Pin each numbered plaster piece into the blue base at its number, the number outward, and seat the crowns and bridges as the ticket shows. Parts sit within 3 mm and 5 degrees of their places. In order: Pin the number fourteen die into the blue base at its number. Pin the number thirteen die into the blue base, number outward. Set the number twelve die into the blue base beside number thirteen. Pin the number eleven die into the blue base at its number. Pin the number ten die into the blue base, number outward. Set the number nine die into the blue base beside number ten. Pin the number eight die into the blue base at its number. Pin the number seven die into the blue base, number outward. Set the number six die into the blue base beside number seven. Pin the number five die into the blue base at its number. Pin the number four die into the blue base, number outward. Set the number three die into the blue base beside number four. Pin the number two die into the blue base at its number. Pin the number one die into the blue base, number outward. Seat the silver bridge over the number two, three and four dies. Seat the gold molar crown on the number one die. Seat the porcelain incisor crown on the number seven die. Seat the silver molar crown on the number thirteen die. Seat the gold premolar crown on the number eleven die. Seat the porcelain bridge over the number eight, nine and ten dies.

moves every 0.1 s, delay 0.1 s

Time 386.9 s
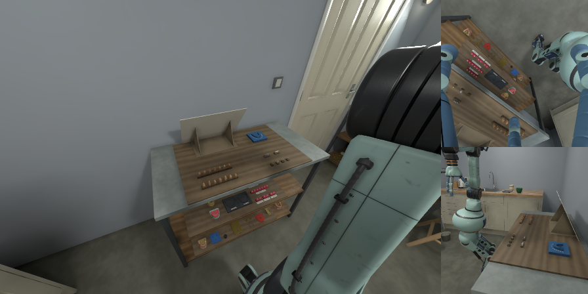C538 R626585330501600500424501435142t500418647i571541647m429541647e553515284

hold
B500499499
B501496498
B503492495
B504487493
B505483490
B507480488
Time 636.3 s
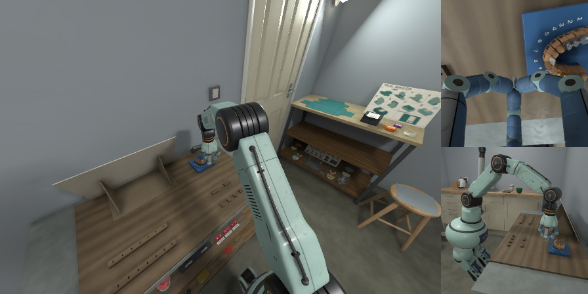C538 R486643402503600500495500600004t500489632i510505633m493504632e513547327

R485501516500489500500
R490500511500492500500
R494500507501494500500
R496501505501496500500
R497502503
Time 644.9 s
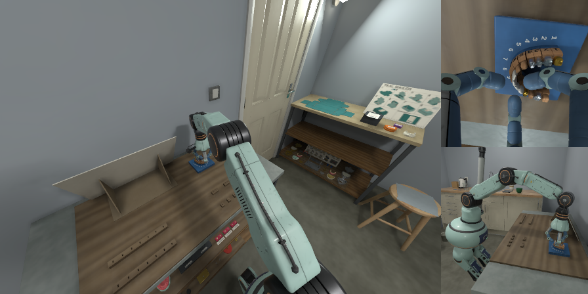C538 R478648410507600497474505597025t500479633i518510633m482510633e507562336

R500486499t500485506i520512514m479512514
R498477497501500502500t500470514i524514513m476514513
R496472494501500503500t500467512i529517510m470517510
R495473490501500504500t500474506
R495478489502500504500m488507500
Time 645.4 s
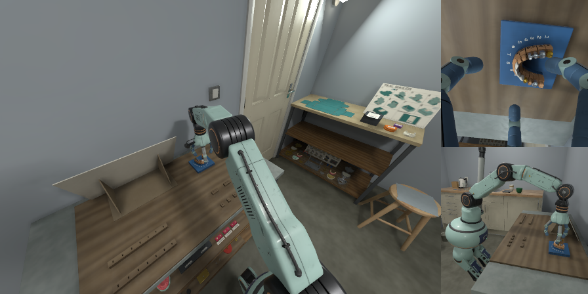C538 R477638408504600498474503597097t500443647i549528647m451528647e508557333

R496485491502500503500t500496499
R498493495t500499499
hold
R500500500
hold
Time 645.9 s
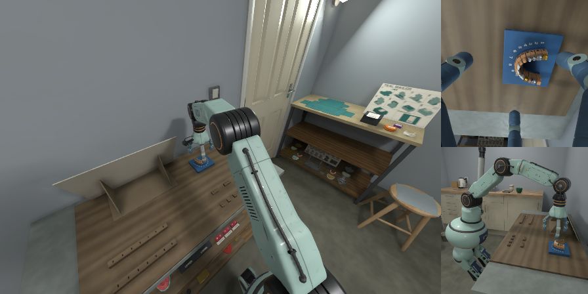C538 R476632405500600500474500597113t500436646i556532647m444532647e510550328

hold
hold
hold
hold
hold
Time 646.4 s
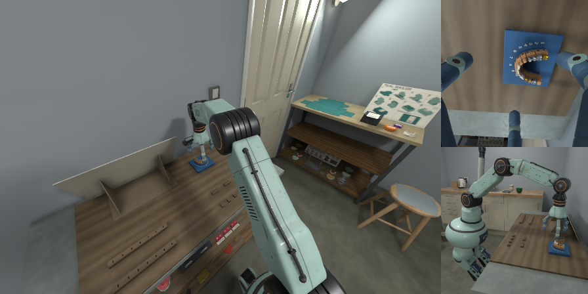C538 R476632405501600500474500597113t500436646i556532647m444532647e510550328

hold
hold
hold
hold
hold
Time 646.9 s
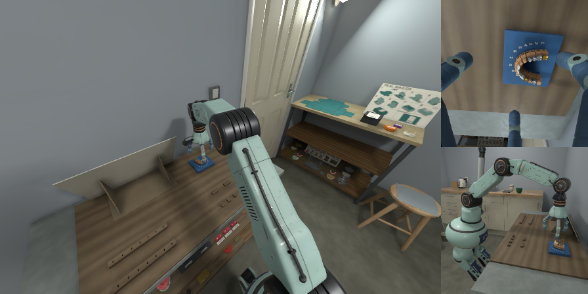C538 R476632405501600500474500597113t500436646i556532647m444532647e510550328

done
